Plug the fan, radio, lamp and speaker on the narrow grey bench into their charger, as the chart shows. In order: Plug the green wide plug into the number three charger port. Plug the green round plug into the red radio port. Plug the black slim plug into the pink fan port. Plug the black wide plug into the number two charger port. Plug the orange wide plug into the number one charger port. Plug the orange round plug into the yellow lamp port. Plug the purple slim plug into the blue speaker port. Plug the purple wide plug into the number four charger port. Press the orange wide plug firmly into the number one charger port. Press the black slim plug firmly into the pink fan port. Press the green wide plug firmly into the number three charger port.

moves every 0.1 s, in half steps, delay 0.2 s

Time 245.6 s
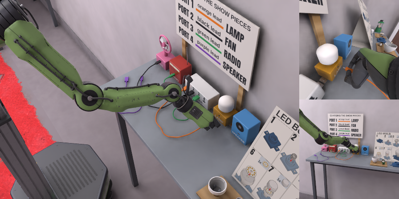C548 R538777464538588529562498422000t519535606i519556608m507545563r490543556e434719455

R509502509500500502500
R502500504
hold
R500498500
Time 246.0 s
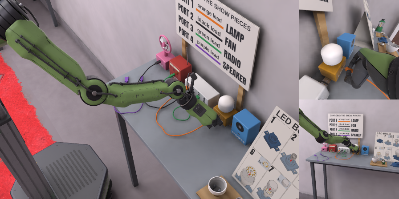C548 R541778467535589528562501421000t519535606i519556608m507545563r490543556e437718458

hold
hold
hold
R500500502
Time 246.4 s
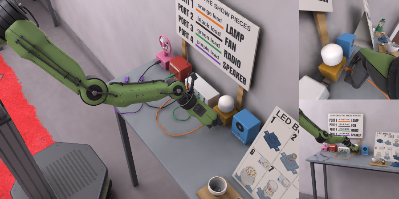C548 R541778467535589529562501421000t519535606i519556608m507545563r490543556e437718458

R502500504
R504500504
R504500504500500500500
R502500504
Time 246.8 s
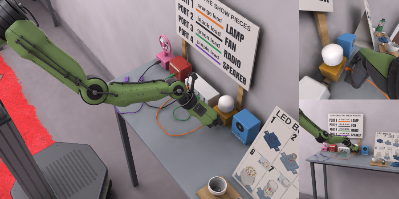C548 R541778467535589529562501421000t519535606i519556608m507545563r490543556e438718459

R503500506500500502500
R507500507t501507496i501492495
R509498511502500500500t501509495i502491494
R509498511502500500500t501511495i502490494
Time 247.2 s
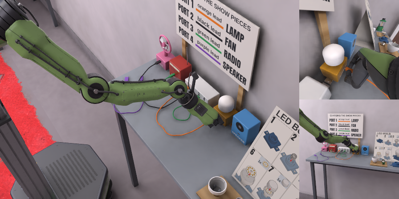C548 R542778468534589529562502421000t518535606i519556608m507545563r490543556e439717461

R512498513t502512494i503488493
Rt502513493i502487491
R507496511t502515492i503485490
hold
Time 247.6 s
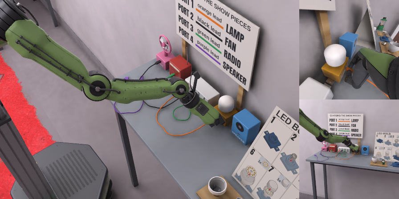C548 R543778469534589530561503421000t518535606i519556608m507545563r490543556e440716463

hold
hold
R503496508t501508496i501492495
R502498502500500500500t500499500i500499500
R498498500502504498500t500498500i500501500
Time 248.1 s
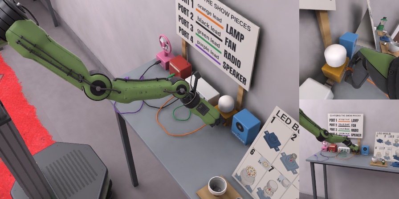C548 R543778469534589530561503421000t518536606i519556608m507545563r490543556e440716463

R494498499506508497500t500497501i500503500
R481500488502508498500t500497501
R470500481t500498500
R476502483498502500500t500501499i500502500m500500502r500499502
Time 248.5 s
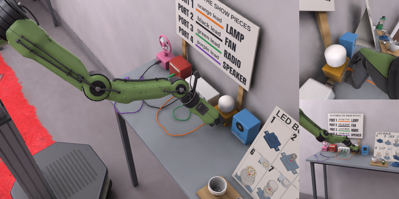C548 R543778469536588531559504419004t518533607i519559608m507545563r490543556e438718460

R491502491t500501499i499502500m500499506r500499505
Rt500501500m500498507r500499505
R500502502m500499507r500499505
R500500504m500500505r500499505
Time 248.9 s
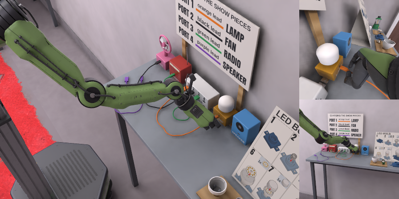C548 R538779466537588529557503418004t518533606i519561608m507544566r490542559e435719457

R498500502r500498504
Rm500500502r500499503
Rm500500502
R500500502t500505500i501495500r500500501
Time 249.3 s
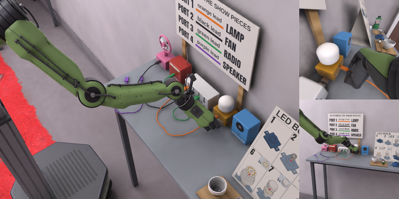C548 R538779466537588529557503418005t518533606i518561608m507543572r490541564e435719457

R498502504r500500501
R498502504i501495500
Ri500495500
R500500502t500497500i500499500
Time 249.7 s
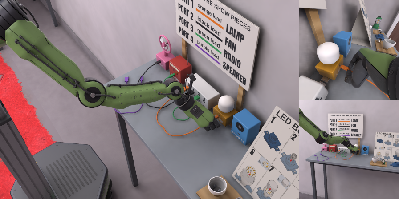C548 R538779466536588529557503418000t518537607i519557608m507543574r490540566e435719457

Rt500505496i501492495m500500499r500500499
R502500504t502515490i503484489m500500497r500500497
R504498504t503520487i505480486
R506496503m500500497r500500497
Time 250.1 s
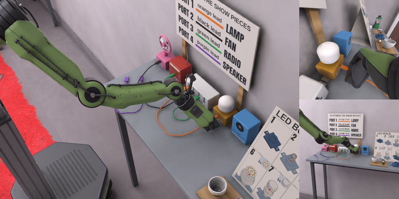C548 R538779466536588529557504418000t517536606i519555608m507543573r490540565e435719457

R509494505t503521486i505480485m500500497r500500497
R509494507i505479485m500500497
R511494511502498498500m500500497r500500497
R516494514
